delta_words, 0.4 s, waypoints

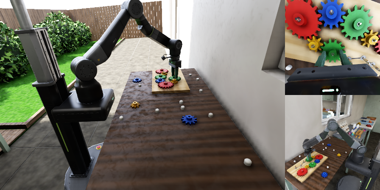R 206 436 1120, -1 100 0, -28 0 96, 44. Base. Camera 490, -4 46 89, 100 8 0

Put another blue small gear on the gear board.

R left 2 up 36 near 66 cw 4 B500500500
